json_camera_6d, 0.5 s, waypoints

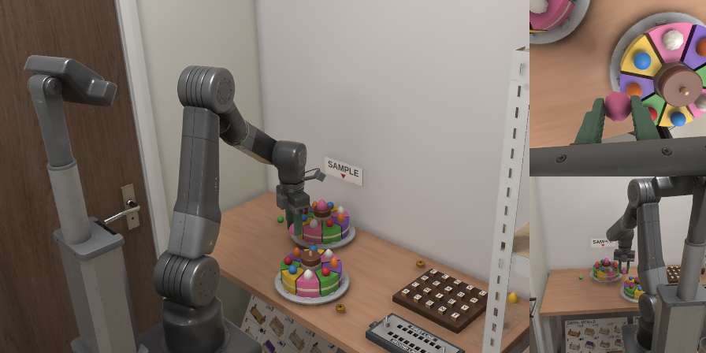R 84 146 1744, 6 91 42, 47 34 -81, 29. Base. Camera 999, -7 -91 -41
{"arm": {"position": [0.084, 0.146, 1.744], "rotation": [0.879, -0.248, 0.406, 0.472, 0.341, -0.813], "gripper": 0.029}, "base": [0.000, 0.000, 0.000]}

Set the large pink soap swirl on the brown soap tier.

{"arm": {"position": [0.123, 0.171, 1.669], "rotation": [0.908, -0.227, 0.353, 0.415, 0.354, -0.838], "gripper": 0.000}, "base": [0.000, 0.000, 0.000]}
